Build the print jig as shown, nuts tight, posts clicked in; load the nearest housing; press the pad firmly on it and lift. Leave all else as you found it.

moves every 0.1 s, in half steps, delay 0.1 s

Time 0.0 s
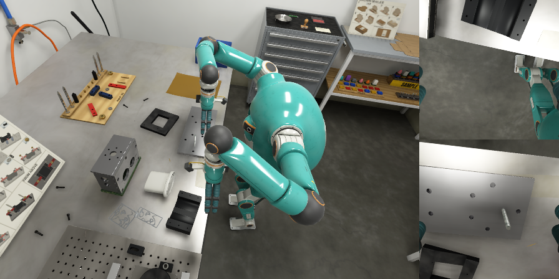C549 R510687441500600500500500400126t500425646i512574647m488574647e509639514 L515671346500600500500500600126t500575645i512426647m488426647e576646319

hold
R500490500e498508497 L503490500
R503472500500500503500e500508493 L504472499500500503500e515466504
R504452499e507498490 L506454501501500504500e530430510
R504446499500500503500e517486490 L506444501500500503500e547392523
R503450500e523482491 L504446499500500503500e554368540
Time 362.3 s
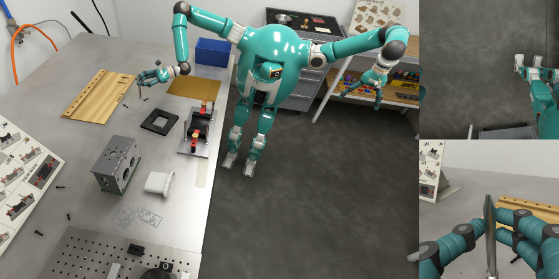C549 R430683498408519464463499593007t500489645i512512646m488513647e474625576 L676657452500600500407500536126t500575645i512426647m488426647e715608516

R604494483502492499500e501510477
R604492483501492502500e509498461
R606490482501492502500e515490449
R607492483502492499500e520488443
R605496485502492499500e529484431
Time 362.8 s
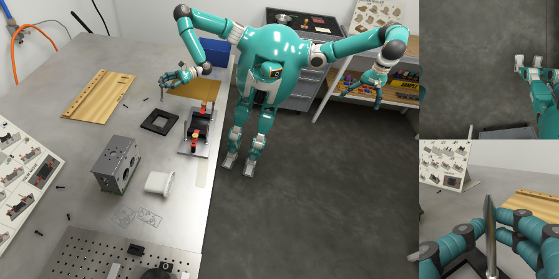C549 R459681493412519457456498590007t500489645i512512646m488512647e475626569 L676657452500600500407500536126t500575645i512426647m488426647e715608516

R605490485500494500500e535480427
R605492485500494500500e540490423
R604490483500492500500e550482423
R598496485500492500500e568468420
R572516489e564478428
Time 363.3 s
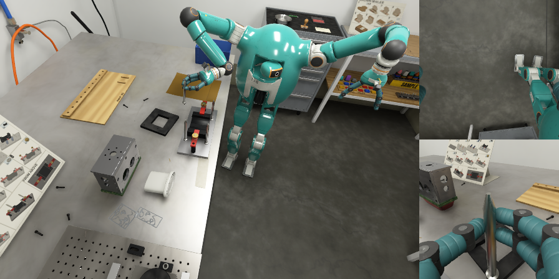C549 R487679488415520451450498586007t500489645i512512646m488512647e485622549 L676657452500600500407500536126t500575645i512426647m488426647e715608516

R540530493500498500500e551494445
R515544497e534506458
R502544499e519518469
R500540500
R502538499
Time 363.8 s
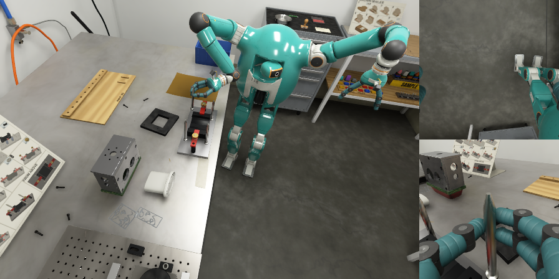C549 R495688487416520450448498586007t500489645i512512646m488512647e497621534 L676657452500600500407500536126t500575645i512426647m488426647e715608516

R502536496
R502532493
R502520496
hold
hold
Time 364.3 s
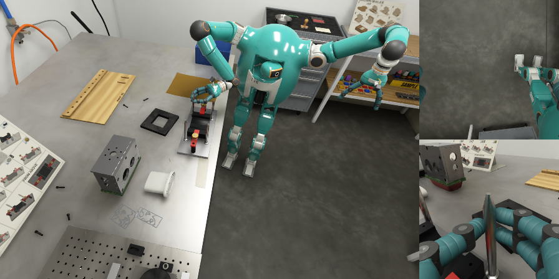C549 R496696486416520450448498586007t500489645i512512646m488512647e499628530 L676657452500600500407500536126t500575645i512426647m488426647e715608516

hold
R498500501502500499500
R497502500502500496500
R499502498504500495500
R499502498504500495500
hold
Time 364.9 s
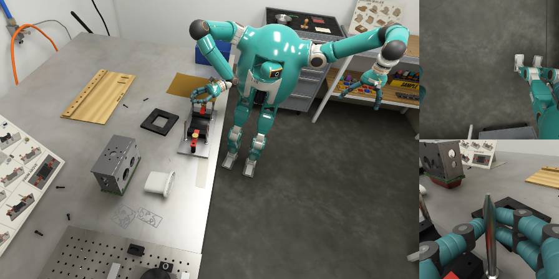C549 R495696486416523450448498586007t500489645i512512646m488512647e498627531 L676657452500600500407500536126t500575645i512426647m488426647e715608516

hold
hold
R500504500
R502508499
R502512499i500493498m500491497
R502512499
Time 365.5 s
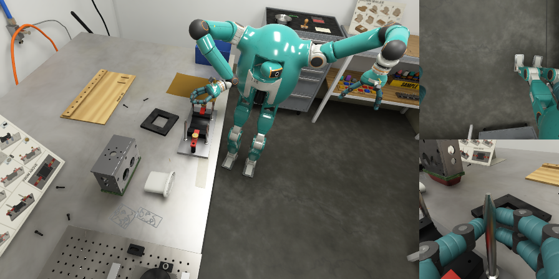C549 R495698486417524450448498586007t500489645i512512646m488512647e497628531 L676657452500600500407500536126t500575645i512426647m488426647e715608516

R500510500
hold
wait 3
Rt500518491i500486494m500484493
Rt500527484i500479490m500476488
R500504500t500530481i500476488m500474486
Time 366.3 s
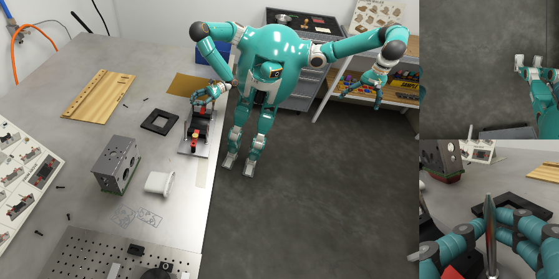C549 R495700485417524450448498586006t500489645i512512646m488512647e498629530 L676657452500600500407500536126t500575645i512426647m488426647e715608516

R500508500
R500510500
R500512500
R500518500
R498522501
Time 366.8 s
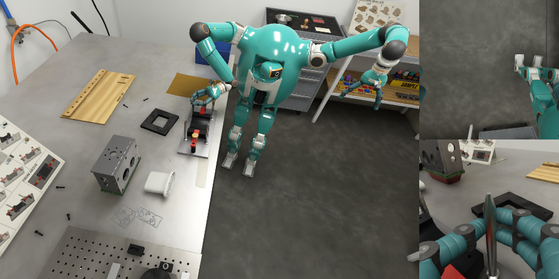C549 R495700485416523450448498586005t500490645i512511646m488512646e498630529 L676657452500600500407500536126t500575645i512426647m488426647e715608516

hold
hold
R500512500
R500506500
R500498500
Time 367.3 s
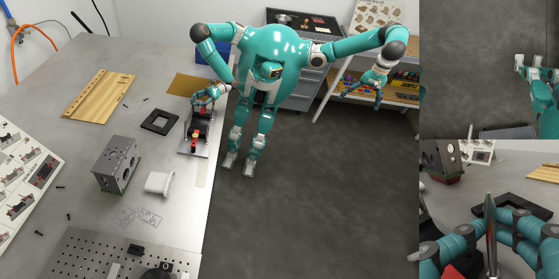C549 R495700485416523450449498586005t500490644i512511646m488512646e498631529 L676657452500600500407500536126t500575645i512426647m488426647e714608516

R500492500
hold
R501494502
hold
Rt500530481m500475488
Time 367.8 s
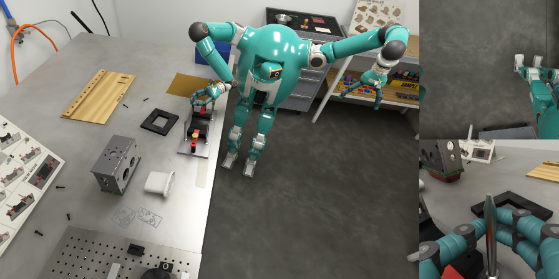C549 R495700485417524450448498586005t500490645i512511646m488512646e497630530 L676657452500600500407500536126t500575645i512426647m488426647e715608516

hold
Rt500523487i500482492m500481491
Rt500508497i500494498m500493498
Rt500499500i500501500m500501500
Rt500498500i500502500m500502500
Rt500497499i500503499m500503499
Rt500497499i500504499m500503499
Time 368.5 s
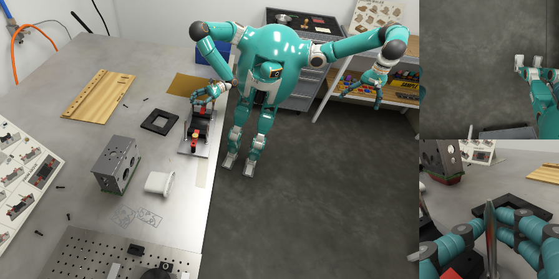C549 R495699485417523450448499586010t500487645i512514646m488515647e497629530 L676657452500600499407500536126t500575645i512426647m488426647e715608516

Rt500493500i500506500m500505500
Ri500504501m500503501
R504502502t500496501i500502501
R518496511m500501500e513496491
R533490521e527486483
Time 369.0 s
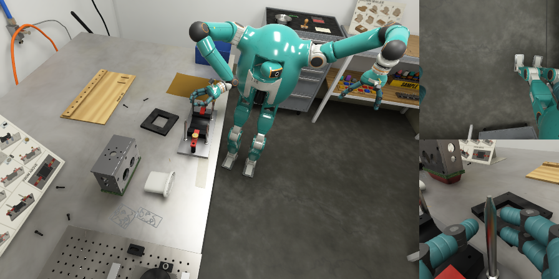C549 R496699486417524450448498586021t500480645i512519646m488519647e498629530 L676657452500600500407500536126t500575645i512426647m488426647e715608516

R538484522e537476480
R534484520e540474483
R519490513e526482491
hold
hold
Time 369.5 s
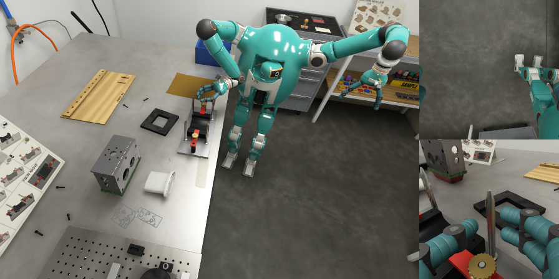C549 R504696491417524450448498585022t500480645i512519647m488519646e506624526 L676657452500600500407500536126t500575645i512426647m488426647e715608516

hold
R501478494e509472506
R501454492e519444516
R500438490e514434529
R501432487
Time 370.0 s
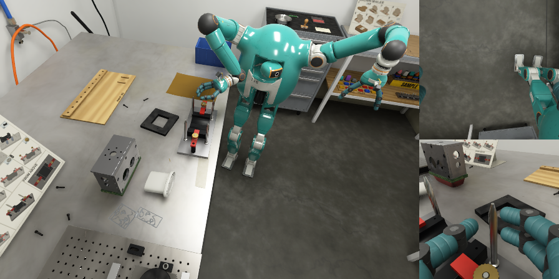C549 R504690489417524450448498586022t500480645i512519647m488519646e508619527 L676657452500600500407500536126t500575645i512426647m488426647e715608516

R502440489
R501452492
R501472494
R500490497
hold
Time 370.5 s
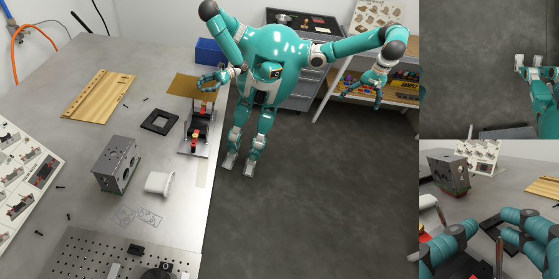C549 R504677487417524450448498586022t500480645i512519647m488519646e508607535 L676657452500600500407500536126t500575645i512426647m488426647e715608516

hold
R500500500 B503500500
B512498500
B525496500
B538495500
B549494500
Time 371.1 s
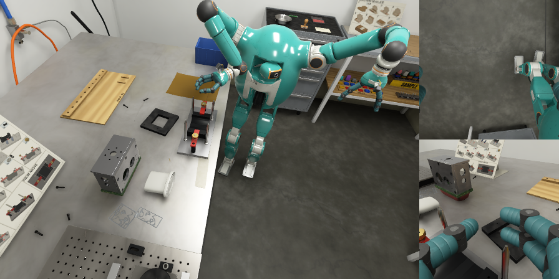C549 R501677481417524450448499586022t500480645i512519647m488519647e505607531 L673657447500600499407500536126t500575645i512426647m488426647e712608512

B557493500
B560492499
B561492499
B559493500
B554493500
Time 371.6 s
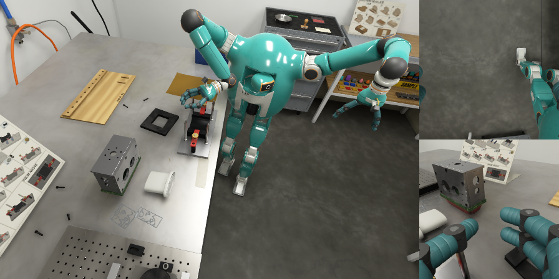C549 R485677452417524450448498586022t500480645i512519647m488519646e490607504 L657657418500600500407500536126t500575645i512426647m488426647e697608484

B546494500
B535495500
B523497500
B511499500
hold
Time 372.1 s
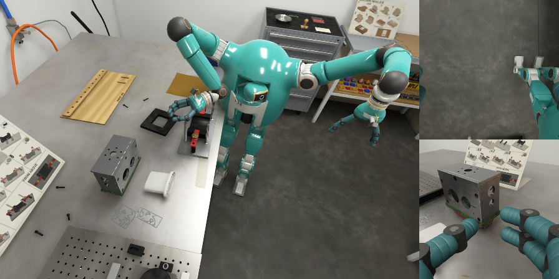C549 R475678434417524450449498586022t500480645i512519647m488519646e479607484 L647657399500600500407500536126t500575645i512426647m488426647e686608464

hold
hold
hold
hold
hold
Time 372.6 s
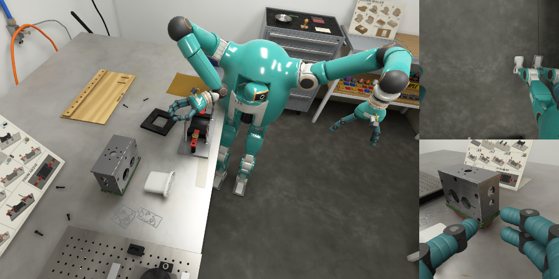C549 R476677435417524450448498586022t500480645i512519647m488519646e479607483 L647657400500600500407500536126t500575645i512426647m488426647e686608463

hold
R498502491505498496500t500497500i500502500m500502500
R496508481512496493500t500489500i500511500m500511500
R491510472517494490500t500481500i500519500m500519500
R491510464521492487500t500475500i500525500m500525500
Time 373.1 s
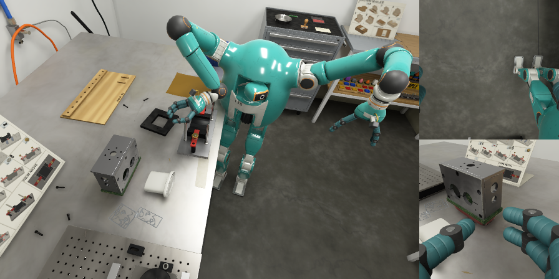C549 R475679432419530450447495584034t500474646i512525647m488525647e478607484 L647657400500600500407500536126t500575645i512426647m488426647e686608463

R492512462522490486500t500473500i500527500m500527500
R493512460522490486500t500476500i500528500m500528500
R492512462522490486500t500472499i500528499m500527499
R490514460522488486500t500480500i500520499m500520499
R490514460522486486500t500489500i500512499m500512499e490502510
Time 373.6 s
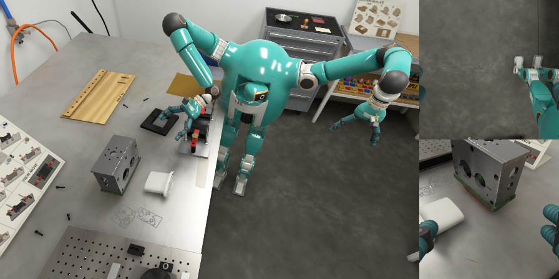C549 R473682421428550452438485577116t500433646i512566647m488566647e473607489 L647657400500600500407500536126t500575645i512426647m488426647e686608463

R490514460522486486500t500494500e492500509
R490512460519486486500t500498499
R492514462521486485500
R490514460521486485500
R492512459518484484500
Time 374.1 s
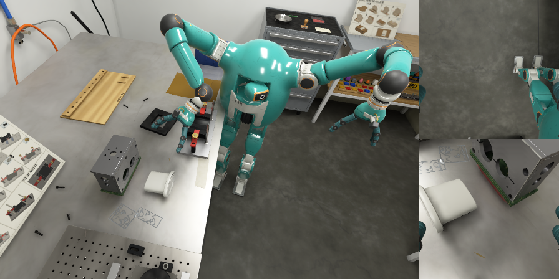C549 R470687410442568456427480565126t500425645i512574646m488574646e471608490 L647657400500600500407500536126t500575645i512426647m488426647e686608463

R490514460517484485500
R490514460517484485500
R490514460517482485500
R490514460515482484500
R490514460515482484500
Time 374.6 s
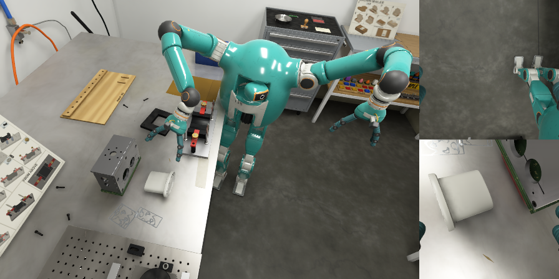C549 R468691399459582460415482550126t500425645i512574646m488574646e469614487 L647657400500600500407500536126t500575645i512426647m488426647e686608463

R489514458515482484500
R489514458515480484500
R490514460513480483500
R490514460511480485500
R489516458511480485500
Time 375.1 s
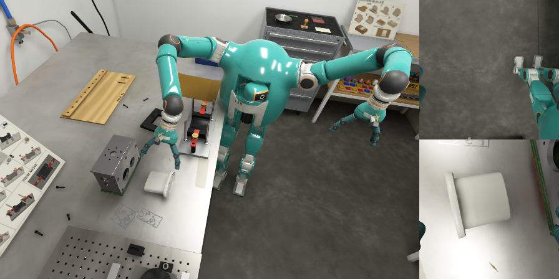C549 R465695388479592467406490532126t500425645i512574646m488574646e469624480 L647657400500600500407500536126t500575645i512426647m488426647e686608463

R492520462511480485500
R492522469509484486500
R493528480504490492500
R497530492
R499520498
